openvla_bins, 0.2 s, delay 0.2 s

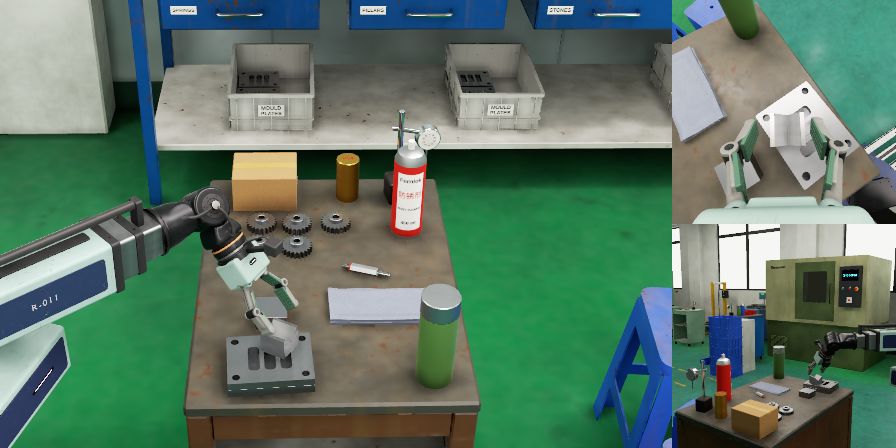R -100 160 1778, 55 81 22, -47 51 -73, 67. Base. Camera 1263, 1 -81 -58

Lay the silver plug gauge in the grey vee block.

141 118 158 128 125 127 130 128 128 128
